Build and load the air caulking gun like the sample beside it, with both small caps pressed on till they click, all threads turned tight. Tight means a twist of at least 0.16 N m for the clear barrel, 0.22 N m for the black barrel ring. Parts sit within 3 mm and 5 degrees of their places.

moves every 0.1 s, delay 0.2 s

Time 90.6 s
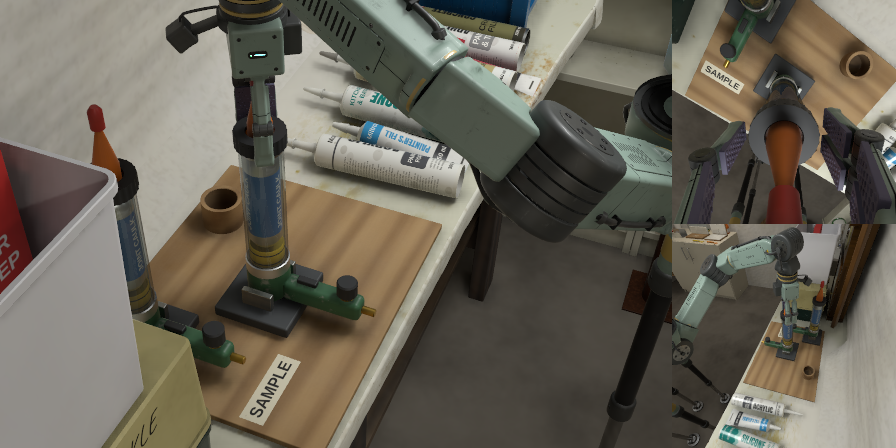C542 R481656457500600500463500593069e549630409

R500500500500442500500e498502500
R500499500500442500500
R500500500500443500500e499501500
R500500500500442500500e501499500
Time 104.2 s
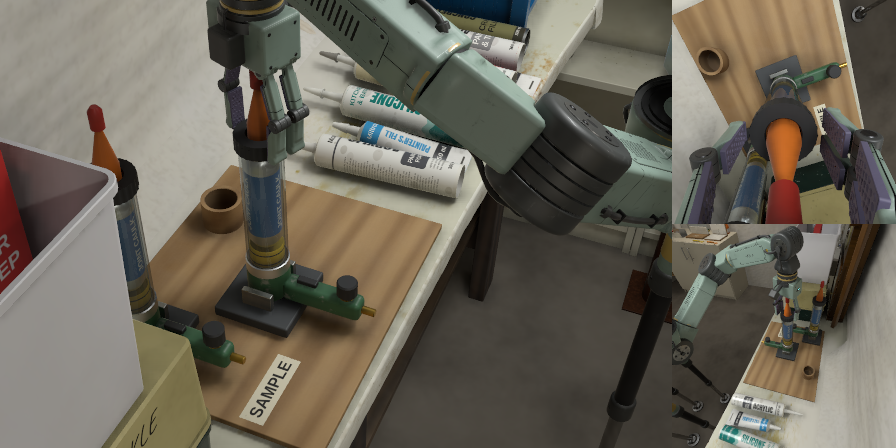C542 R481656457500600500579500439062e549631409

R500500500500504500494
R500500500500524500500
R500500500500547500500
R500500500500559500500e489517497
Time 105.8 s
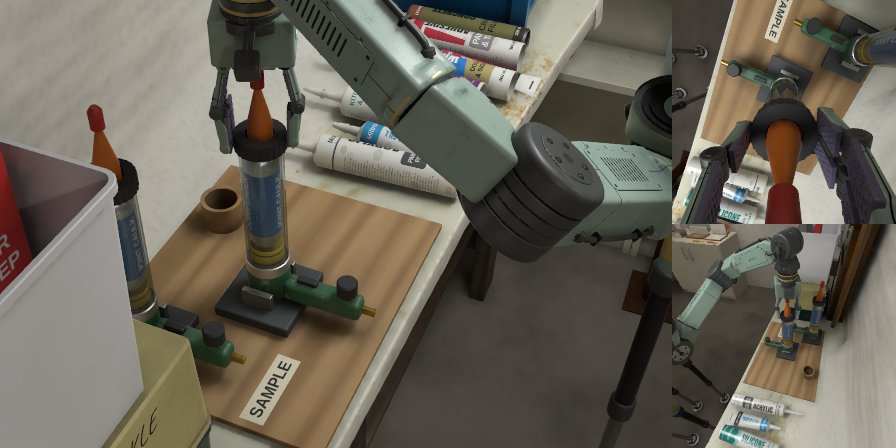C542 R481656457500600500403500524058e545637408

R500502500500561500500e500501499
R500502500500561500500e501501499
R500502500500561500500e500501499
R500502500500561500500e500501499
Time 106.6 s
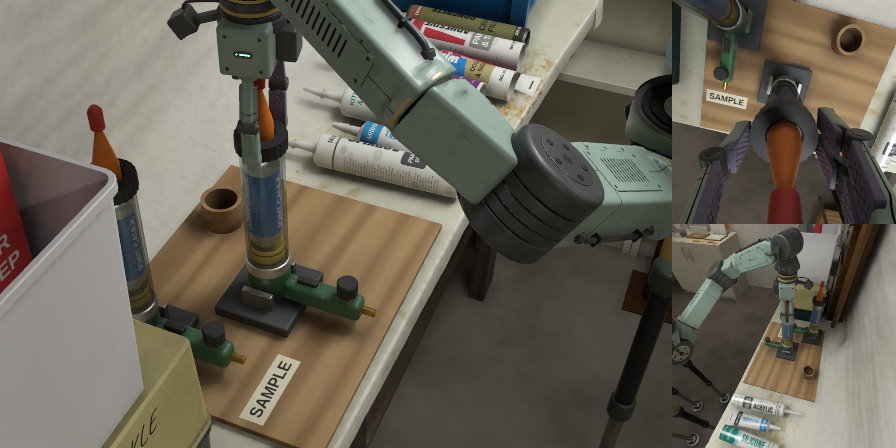C542 R481657457500600500527500596058e544637407

hold
hold
R501501500500501499524
hold
hold
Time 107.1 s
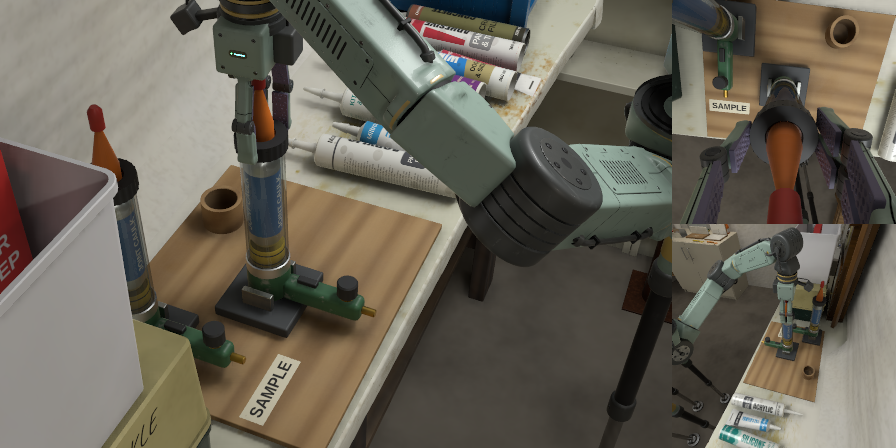C542 R481657457499600500530500595057e544638407

R500500500
hold
hold
R504499498e505496498
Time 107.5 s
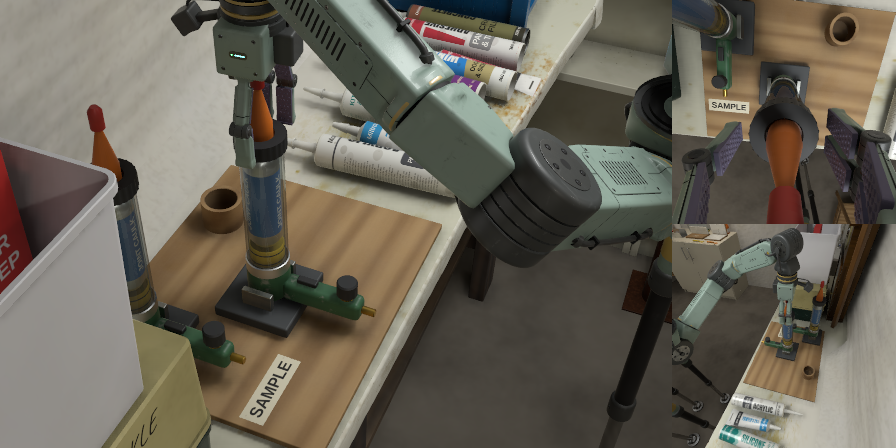C542 R481657457500600500531500595082e544638407

R512497496e511495494
R523494493e519494488
R533492489e526494482
R541492486e532494479
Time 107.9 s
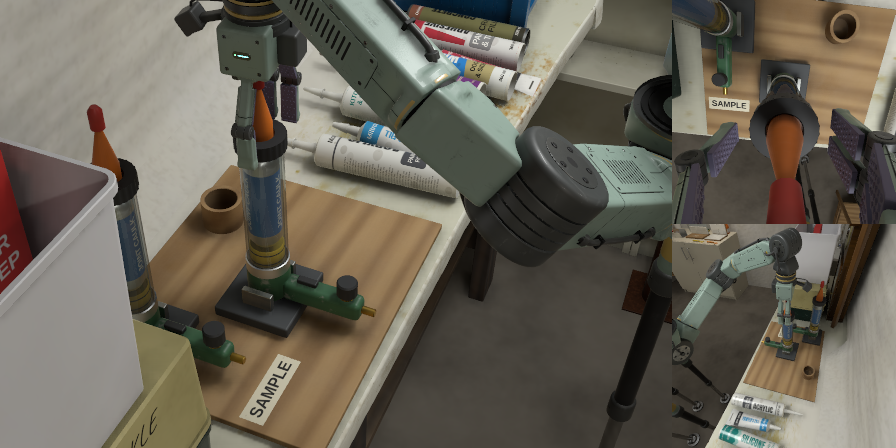C542 R485656456500600500531500595082e549636405

R547494484e537496477
R546496485e536499479
R540498487e532500483
R532499490e526500487
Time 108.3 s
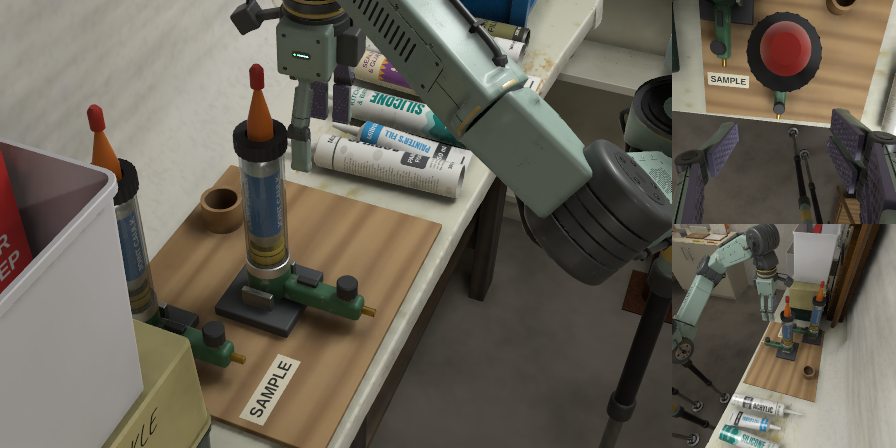C542 R502653450499600500531500595082e563635396

R523500492e519500491
R515500495
hold
hold
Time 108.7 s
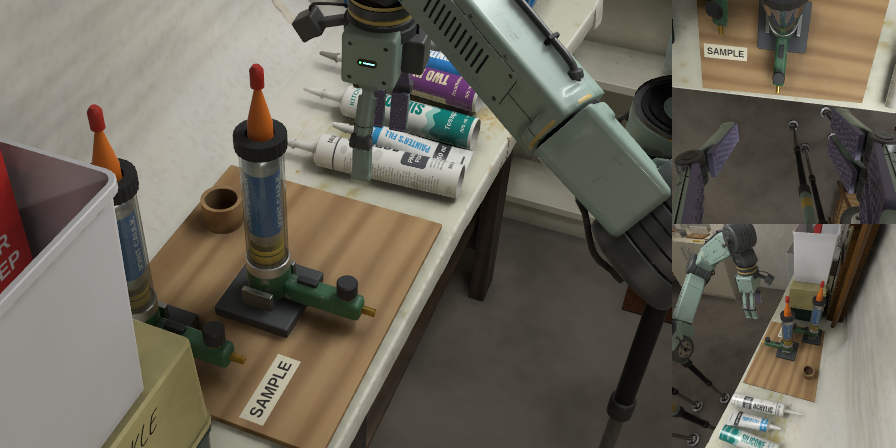C542 R514653446499600500531500595082e572635391

hold
hold
hold
hold
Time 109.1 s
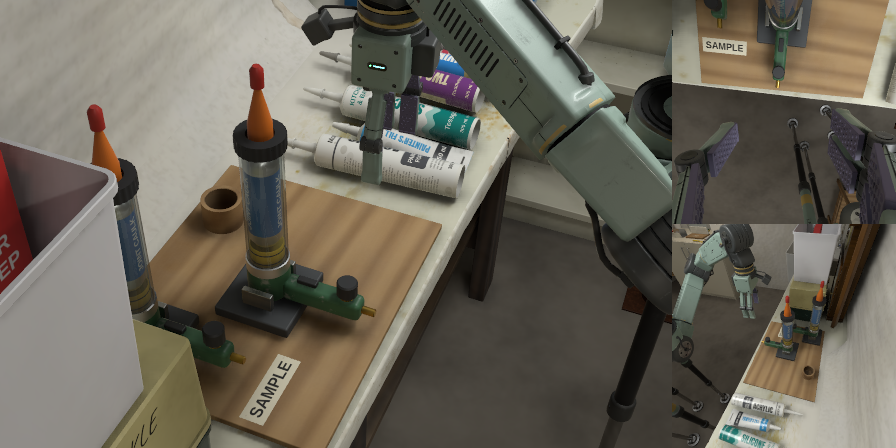C542 R515653446500600500531500595082e572635391

hold
hold
hold
hold
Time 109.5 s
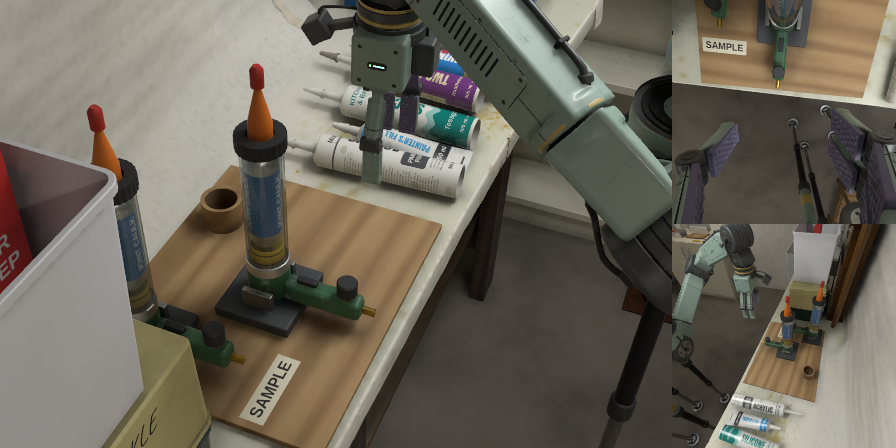C542 R515653446500600500531500595082e572635391

hold
hold
hold
hold
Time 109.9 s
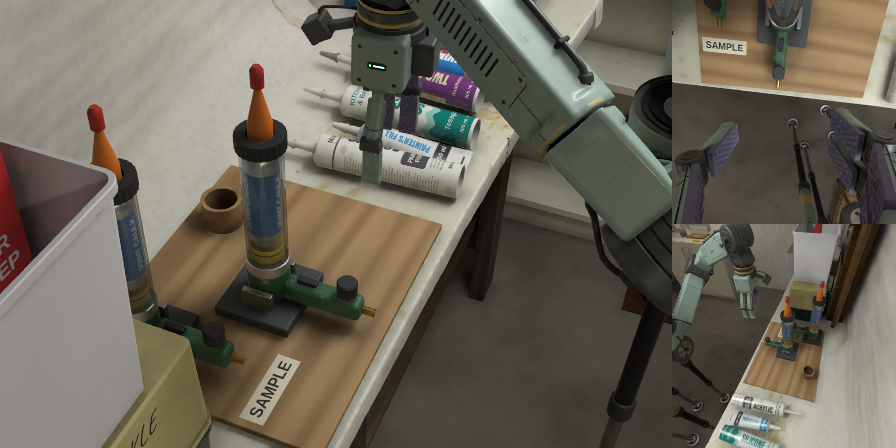C542 R515653446500600500531500595082e572635391

done
